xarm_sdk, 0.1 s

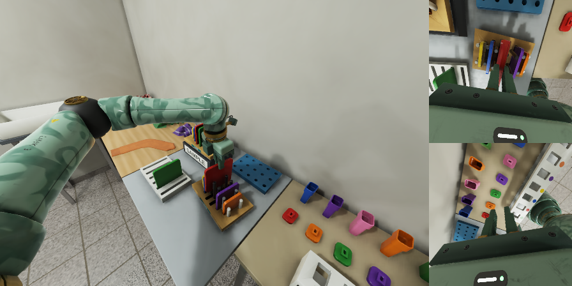R 450 -304 284, 0 -1 -100, -98 -21 0, 18. L 536 151 180, 9 -8 -99, -57 -82 2, 8. Base. Head 21 35. Camera 181 32 532, 76 30 -57, 36 -93 0
right.set_servo_cartesian([450.2, -303.8, 284.1, -180.0, -0.3, -77.7])
right.set_gripper_position(137)
left.set_servo_cartesian([536.4, 151.1, 180.3, 179.0, -7.0, -34.7])
left.set_gripper_position(61)
base.move(0.0, 0.0, 0.0)
head.move(21.4, 34.8)

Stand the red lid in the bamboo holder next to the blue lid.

left.set_servo_cartesian([536.7, 152.2, 154.5, 179.0, -7.1, -34.7])
left.set_gripper_position(0)
